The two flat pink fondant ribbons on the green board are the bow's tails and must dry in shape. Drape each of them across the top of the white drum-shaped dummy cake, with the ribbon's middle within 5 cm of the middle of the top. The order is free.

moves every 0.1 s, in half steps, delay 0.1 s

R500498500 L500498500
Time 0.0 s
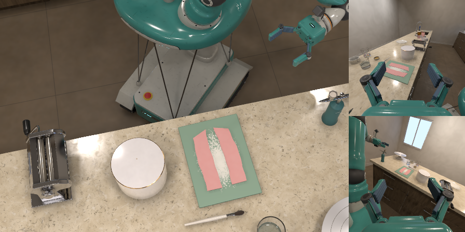C564 R433801532559507420426467442096e439780635 L561814449418507444444502583096e553778513

L493500488500494500500
L480506471500486500494
L463512450502480500500
L452516430502472498490
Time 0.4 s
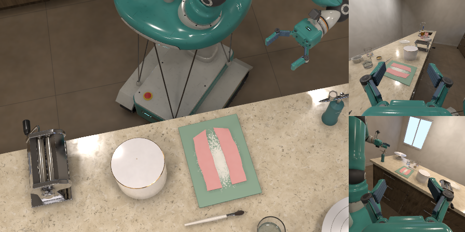C564 R433801532559507420426467442096e439780635 L558816445422507438438502579096e551777513

L448520421504468498500
L446524419508468498492
L445526417512468497500
L445528417514470495495
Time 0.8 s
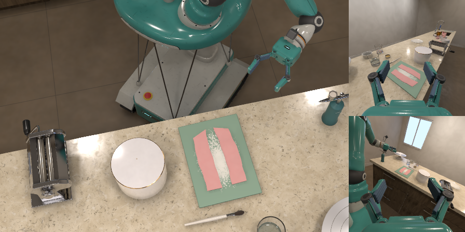C564 R433801532559507420426467442096e439780635 L546821427438511423422500563081e544773516

L448532421516472495500
L448536423520472495495
L450538425524472493500
L452538429526474493496
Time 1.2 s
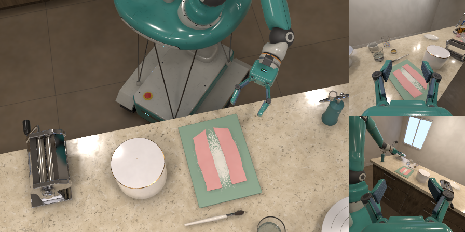C564 R433801532559507420426467442096e439780635 L534829409455524414411496545071e542773516

L456538436526476493500
L461538442526476493496
L465538448528478492500
L467536454530478492500
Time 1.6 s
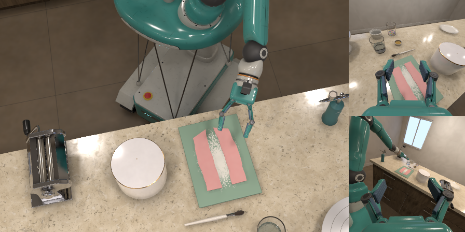C564 R433801532559507420426467442096e439780635 L524838396473543414404494527063e541775509

L472534457528478492500
L476534461528478494500
L478534465528478494500
L478534469530480494500
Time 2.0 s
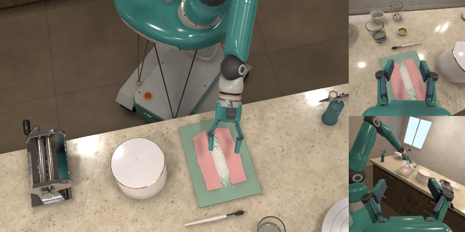C564 R433801532559507420426467442096e439780635 L518846387490562422401495509063e537778497

L482532471530480496500
L482534473528480498500
L483534477528478498500
L485534479528478498500
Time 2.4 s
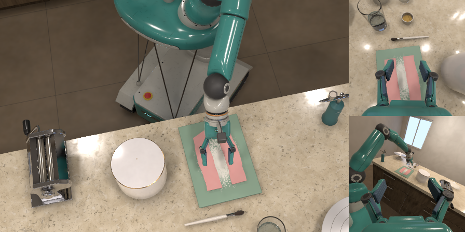C564 R433801532559507420426467442096e439780635 L514854380502578438400497493063e531785484

L487534481526480501500
L489534485526480503500
L491528488522482503500
L494518492514488501500
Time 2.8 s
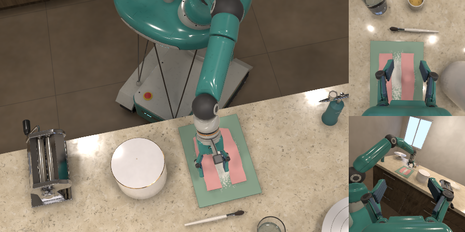C564 R433801532559507420426467442096e439780635 L510862377510590457403500477063e523796472

L496508496508494502500
hold
hold
hold
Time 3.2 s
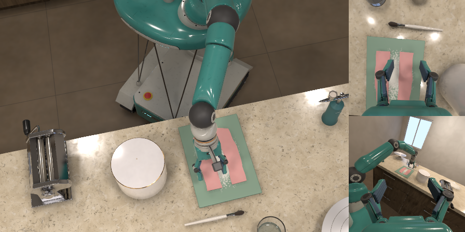C564 R433801532559507420426467442096e439780635 L510864376511592462404500473063e520801467

hold
hold
L502496500
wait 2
L500498502500500500497
L502506502506500502497
L502516500512500503500
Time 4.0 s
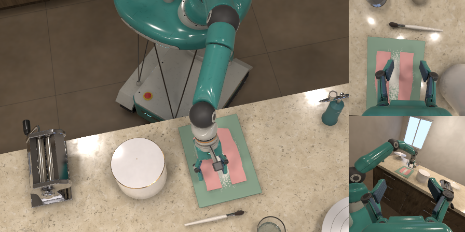C564 R433801532559507420426467442096e439780635 L510864376511592462404500473063e520801467

L502530500518500505500
L504538500522500507500
L504540502522500507500
L502542502518500507500
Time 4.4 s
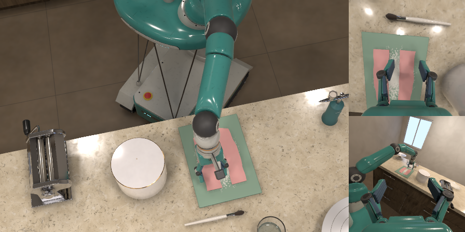C564 R433801532559507420426467442096e439780635 L510870376508596474404500473060e518810462

L500536502514500503500
L500528502508500502500
L500514502504500502500
hold
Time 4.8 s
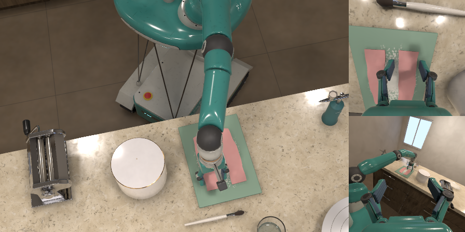C564 R433801532559507420426467442096e439780635 L511879376504599485404500473060e516822456

hold
hold
L500496500
L500492500500500500490
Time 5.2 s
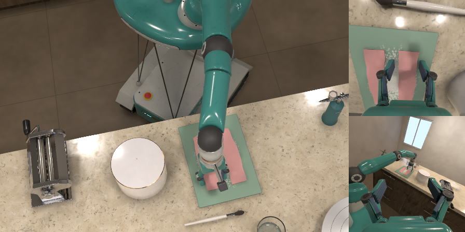C564 R433801532559507420426467442096e439780635 L511879376504599486404500473060e516823456

L500490500500500500460
L500492500500500500460
L500498500500500500460
L500498500500500500465
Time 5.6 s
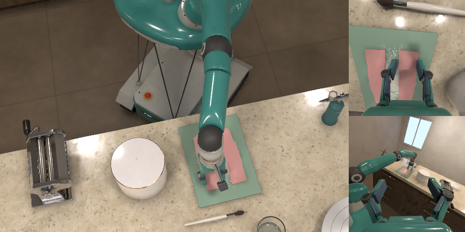C564 R433801532559507420426467442096e439780635 L511878376504599486404500473041e516824456

hold
hold
hold
L498496502498500498500
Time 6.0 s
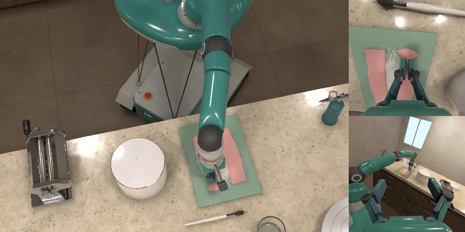C564 R433801532559507420426467442096e439780635 L511878376504599486404500473004e516824456

L490484505492500496500
L478466507484500495500
L469448514476500493500
L461442516472500494500
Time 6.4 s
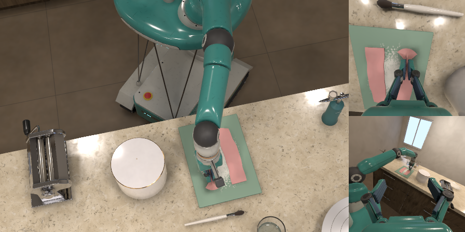C564 R433801532559507420426467442096e439780635 L508875377506598480404501473004e517814460

L467452514476500495500
L478468509484500495500
L490484505
hold
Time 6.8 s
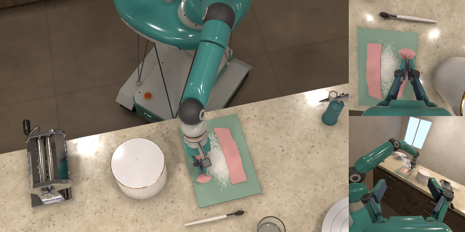C564 R433801532559507420426467442096e439780635 L501865380511592463404500473004e517799469

hold
hold
hold
L496476508500502500500
L491452517498506500500
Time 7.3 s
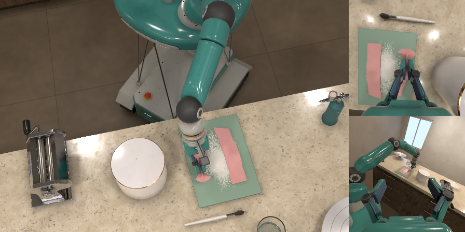C564 R433801532559507420426467442096e439780635 L501864380511592462404500473004e517799469

L487428525498512500500
L484414531498516500500
L476410533498518500500
L468412538498520500500
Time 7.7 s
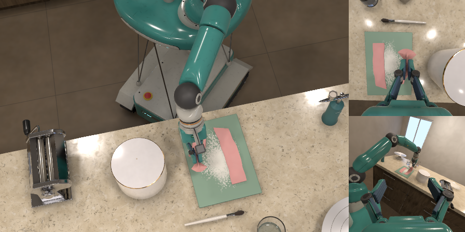C564 R433801532559507420426467442096e439780635 L498850385508591460402500481004e518791475

L458416540496526500500
L450424541496530500500
L446436541496532500500
L442448539496534500500
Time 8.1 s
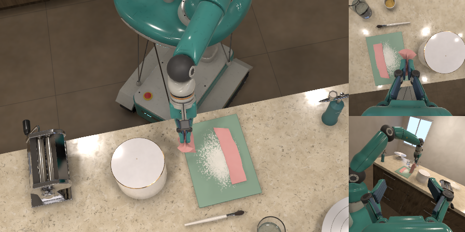C564 R433801532559507420426467442096e439780635 L489832393500590457400500500004e519784484

L440454537496536500500
L438456537496534502500
L428462538496528502500
L420468530496522502500
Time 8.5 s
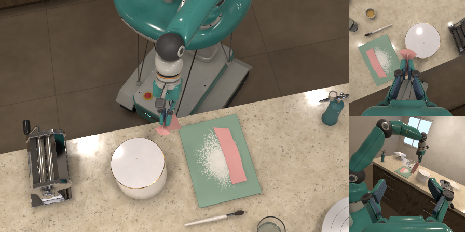C564 R433801532559507420426467442096e439780635 L476822402488588455404500526003e518779490

L416482505496514502500
L421496476494506502500
L441516451492500502500
L464532436490500505500
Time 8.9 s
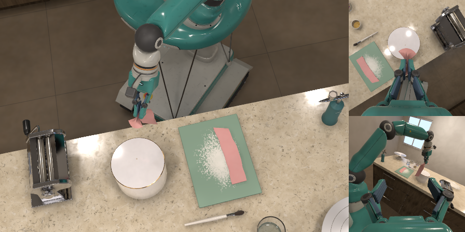C564 R433801532559507420426467442096e439780635 L458818404482587454407500537003e510781488

L478544433490500505500
L481550439492500504500
L479554441492500502500
L477554441490500503500
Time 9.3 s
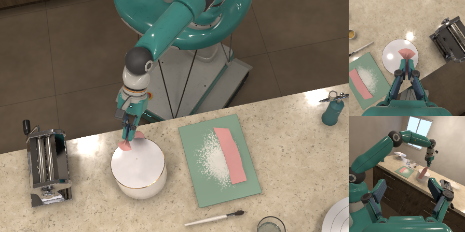C564 R433801532559507420426467442096e439780635 L451828390479583449407500537003e502789479

L479552441490500505500
L479550441490500505500
L481552441492498502500
L479550445492500502500
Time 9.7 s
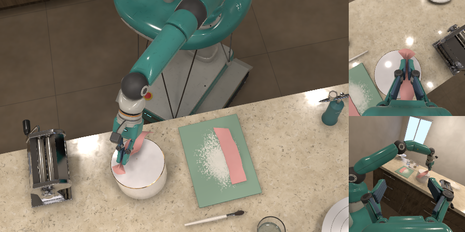C564 R433801532559507420426467442096e439780635 L446840377477579444407500537003e496800471

L484538457492500502500
L490524470494500502500
L495508484
hold
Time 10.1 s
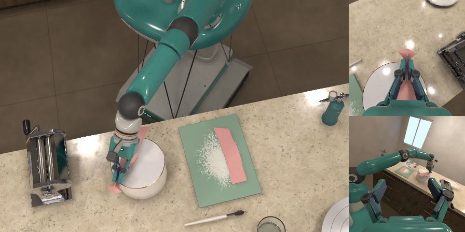C564 R433801532559507420426467442096e439780635 L442849367476577440407500537003e490812465

L500498500
hold
hold
L500496500500500500525
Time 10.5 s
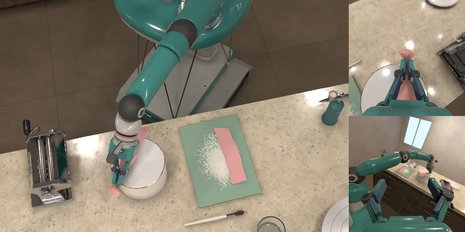C564 R433801532559507420426467442096e439780635 L442850367476576440407500537003e490813465

hold
hold
hold
hold
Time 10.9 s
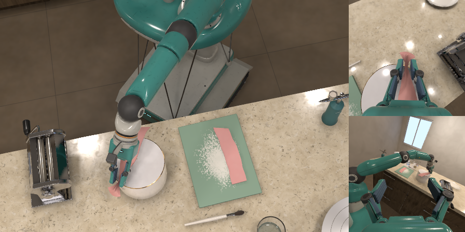C564 R433801532559507420426467442096e439780635 L442849367476576440407500537024e489814465

hold
L502494504
L507480516502500500500
L514460531506500498506
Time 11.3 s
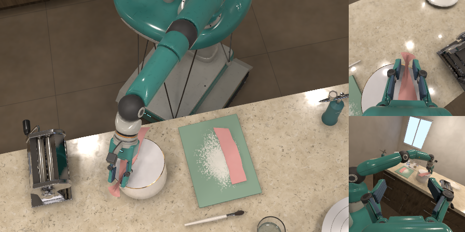C564 R433801532559507420426467442096e439780635 L442849367476577440407500537029e490813465

L532444544510496497500
L553442549512492497513
L578458538510486497500
L599478521508480498510
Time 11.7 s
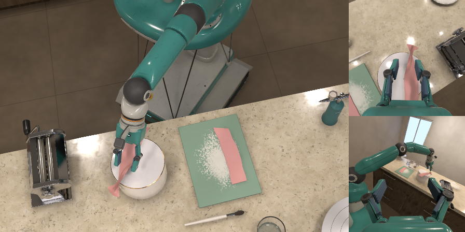C564 R433801532560507420426467442096e439779635 L451838376480581444406500533042e496801470

L609486512508478498500
L609488512508478498509
L609492512508478498500
L609498510508478498506
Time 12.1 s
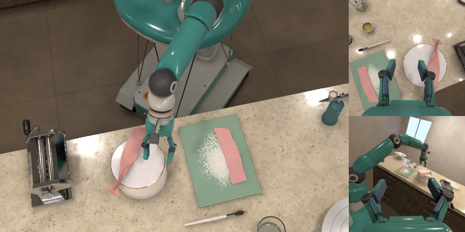C564 R433801532560507420426467442096e439780635 L475836379490584446401500517057e509792475

L607512508508478500500
L603528508510478499500
L599542507510480499500
L592554505508480500500
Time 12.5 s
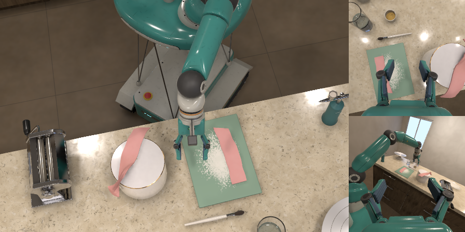C564 R433801532559507420426467442096e439780635 L498840380499587451400500500061e519789477

L586562503508482500500
L584564503510482499500
L580564502510482501500
L574560502508484500500
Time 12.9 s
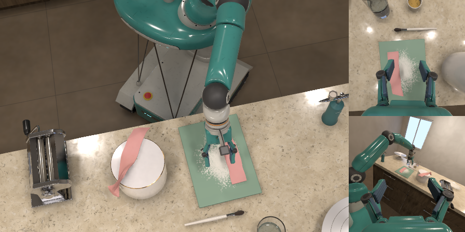C564 R433801532559507420426467442096e439780635 L518854381506590458401500486061e526792476

L558544503506488500500
L540528504504492500500
L520512501
hold
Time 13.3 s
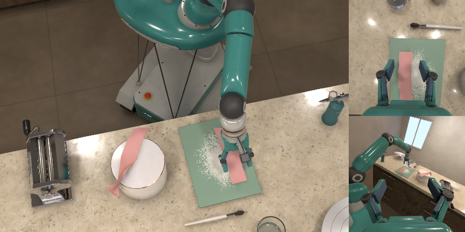C564 R433801532559507420426467442096e439780635 L529864381509592462402500478061e531795474

hold
hold
hold
L502506500506500502500
L502516502512500503500
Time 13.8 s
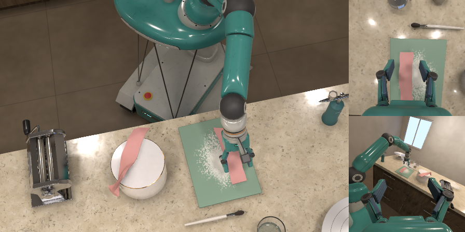C564 R433801532559507420426467442096e439780635 L529864381509592462402500478061e531796473

L502526500520500505500
L502532500524500507500
L500538502524500507500
L502540502522500505500
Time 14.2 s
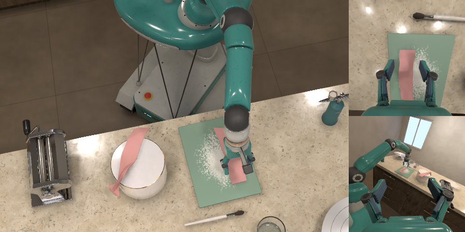C564 R433801532559507420426467442096e439780635 L530870381505597478402500478061e530804467

L502536502516500503500
L500528502508500502500
L500514502504500500500
L500502500
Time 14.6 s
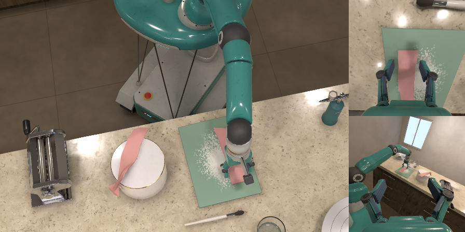C564 R433801532559507420426467442096e439780635 L530878381503599488402500478061e528814461

hold
L500498500500500500460
L500496500500500500460
L500496500500500500460
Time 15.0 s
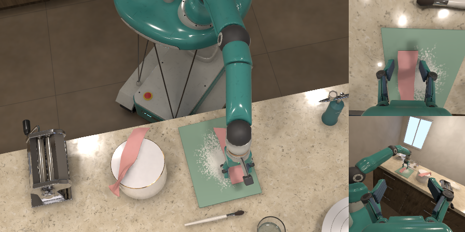C564 R433801532559507420426467442096e439780635 L530878381503599488402500478058e528815460

L500498500500500500460
L500498502500500500465
hold
hold
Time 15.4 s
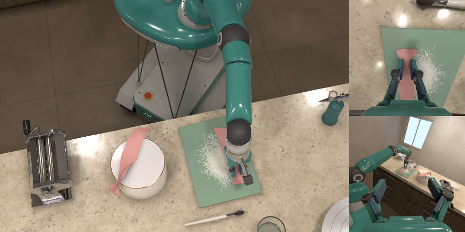C564 R433801532559507420426467442096e439780635 L530878381503599488402500478010e528815460

hold
L500498500498500500500
L494488502494500498500
L486478507488500499500
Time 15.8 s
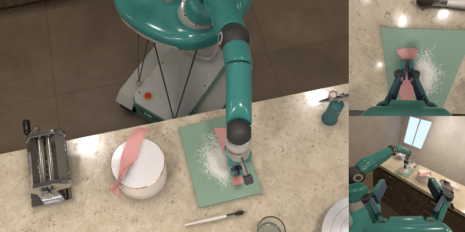C564 R433801532559507420426467442096e439780635 L530878382503599487402500478004e528814460

L477464511482500497500
L473456514478500493500
L471454514478500493500
L473458512480500495500
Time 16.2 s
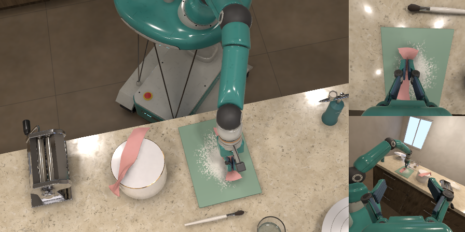C564 R433801532559507420426467442096e439780635 L524870384507596473402501478003e529801468

L480468509484500499500
L486480507490500499500
L494488504
L498494500498500500500
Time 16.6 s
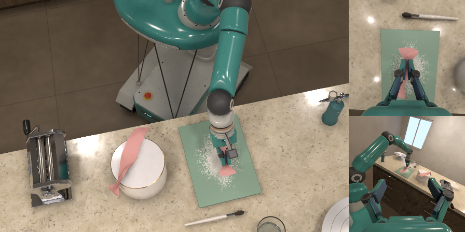C564 R433801532559507420426467442096e439780635 L520865386509593463402500478003e528793475

L500498500
hold
hold
L496476508500502500500
L491450515498506500500
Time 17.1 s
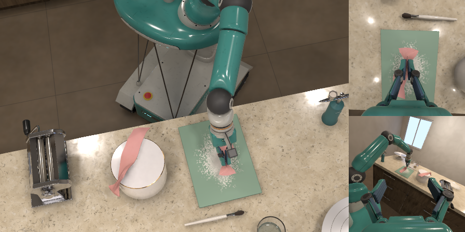C564 R433801532559507420426467442096e439780635 L520864386508592463402500478003e529792476

L483424525498512500500
L478408531498514500500
L468404532498518500500
L455410528496520500500
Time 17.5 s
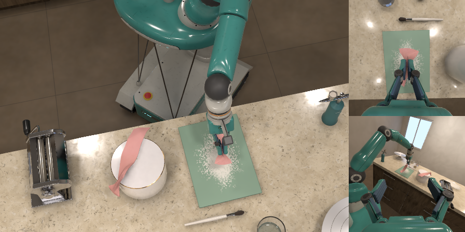C564 R433801532559507420426467442096e439780635 L517850391506592460401500486003e529786483

L437420525496524500500
L423432524496526500500
L413444523496528500500
L407454519496528500500
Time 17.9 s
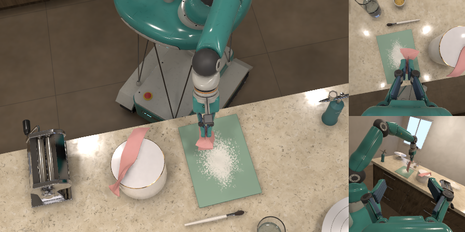C564 R433801532559507420426467442096e439780635 L504832397498590457400500504003e527780490

L403458517494528500500
L403460515494528502500
L402460509494528502500
L410466495494526502500
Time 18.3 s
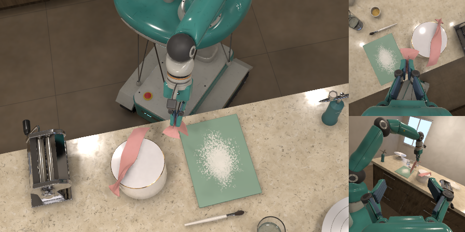C564 R433801532559507420426467442096e439780635 L482822401488589455403500525003e521779491

L432490462492516502500
L454516432490506505500
L470540426490500505500
L476552431490500505500
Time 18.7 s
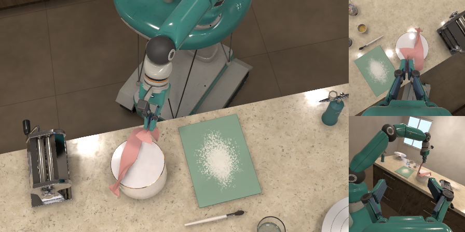C564 R433801532559507420426467442096e439780635 L466820394481586452407500537003e511784484

L479554437490500505500
L479554437490500505500
L479556437490500505500
L479556437490498505500
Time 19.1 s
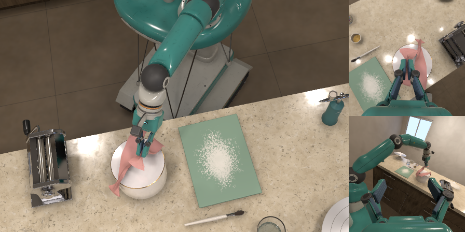C564 R433801532559507420426467442096e439780635 L461833379479582447407500537003e505794474

L479554437490498503500
L479552441492500502500
L481542453492500502500
L488528467494500502500
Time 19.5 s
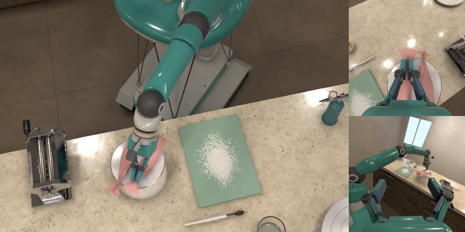C564 R433801532559507420426467442096e439780635 L455845366477578442407500537003e498808465

L495510484
L500502496498500500500
hold
hold
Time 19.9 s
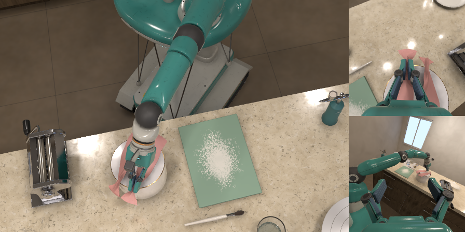C564 R433801532559507420426467442096e439780635 L454850361476576440407500537003e495815462

L500496500500500500525
hold
hold
hold
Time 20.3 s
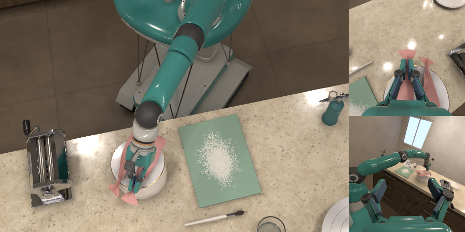C564 R433801532559507420426467442096e439780635 L454849361476576440407500537006e495815462

hold
hold
L500496504
L505480516502500500500
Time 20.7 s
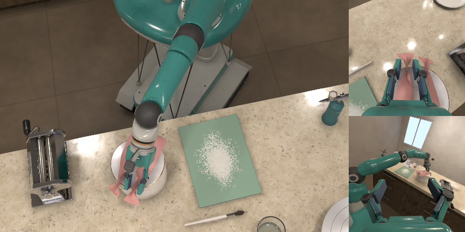C564 R433801532559507420426467442096e439780635 L454849361476576440407500537028e495815462

L512460533506500498507
L521442553510500495500
L528434567514500495520
L530436578516500495500
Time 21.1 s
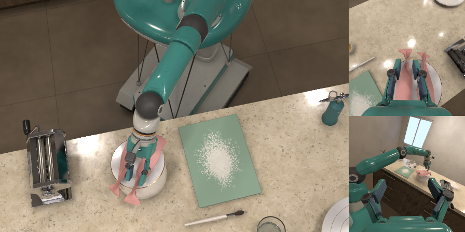C564 R433801532559507420426467442096e439780635 L456842368478579443407500537029e499806466

L533444584518500493524
L535448586518500493500
L530452580516500495510
L523464563514500495500
